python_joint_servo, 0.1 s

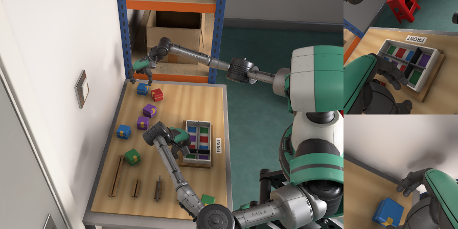R joints 82 32 -41 50 47 -69 7, 744 -345 75, -1 0 -100, 100 -3 -1, 60, tips 15 10 124, 24 84 125, 6 84 125, -10 40 66, -22 39 59. L joints 92 34 -77 88 117 -78 -64, 485 24 80, -1 -5 -100, 42 90 -5, 25, tips 15 -27 124, 23 -66 125, 6 -66 125, -10 -40 66, -21 -39 59. Torso joints 180. Base. Camera 345 778 1016, 16 -70 -70, -97 -23 1
right.servo_j([1.423, 0.560, -0.707, 0.871, 0.815, -1.202, 0.116])
right.gripper.move(0.060)
right.move_thumb(0.015, 0.010, 0.124)
right.move_index(0.024, 0.084, 0.125)
right.move_middle(0.006, 0.084, 0.125)
right.move_ring(-0.010, 0.040, 0.066)
right.move_little(-0.022, 0.039, 0.059)
left.servo_j([1.612, 0.599, -1.348, 1.543, 2.042, -1.365, -1.118])
left.gripper.move(0.025)
left.move_thumb(0.015, -0.027, 0.124)
left.move_index(0.023, -0.066, 0.125)
left.move_middle(0.006, -0.066, 0.125)
left.move_ring(-0.010, -0.040, 0.066)
left.move_little(-0.021, -0.039, 0.059)
torso.move(0.180)
base.move(0.000, 0.000, 0.000)

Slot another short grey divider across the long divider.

right.servo_j([1.422, 0.558, -0.707, 0.867, 0.816, -1.200, 0.114])
right.gripper.move(0.059)
left.servo_j([1.657, 0.477, -1.373, 1.249, 2.093, -1.723, -1.604])
left.gripper.move(0.024)
left.move_index(0.023, -0.067, 0.125)
left.move_middle(0.006, -0.066, 0.126)
left.move_ring(-0.010, -0.040, 0.065)
left.move_little(-0.022, -0.039, 0.059)
